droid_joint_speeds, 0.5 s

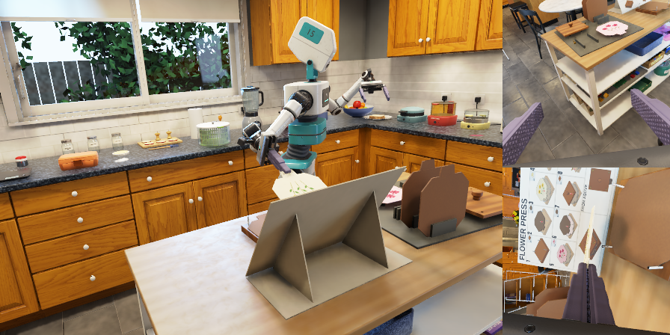R joints -36 39 94 81 74 -61 -125, 158 -870 184, 70 -58 -42, -32 27 -91, 1. L joints 22 62 18 109 120 -93 141, 405 280 313, 27 -82 -50, -95 -30 -3, 128. Torso joints 392. Base. Camera 486 -1976 535, -37 89 -28, 93 37 -6

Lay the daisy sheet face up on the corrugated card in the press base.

[-0.12, 0.25, 0.31, -0.79, 0.27, -0.14, -0.65, 1.00, 0.00, 0.00, 0.00, 0.00, 0.00, 0.00, 0.00, 0.00, 0.000, 0.000, 0.000, 0.000]
